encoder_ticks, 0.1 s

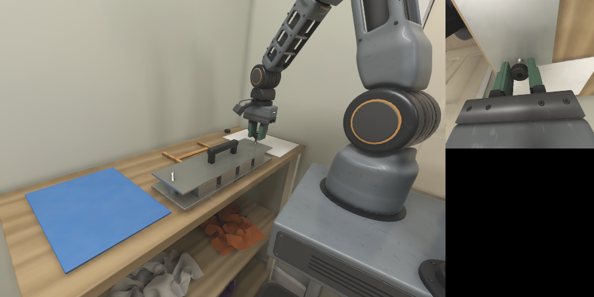R joints 26 16 127 0 37 -109, 378 -153 943, 0 0 -100, 99 -12 0, 27. Torso joints 523. Base. Camera 110 482 1164, 49 -78 -38, -83 -56 7
2341,2229,3495,2046,2465,809,27,523,0,0,2048

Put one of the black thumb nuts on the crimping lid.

2341,2239,3497,2046,2452,809,21,523,0,0,2048
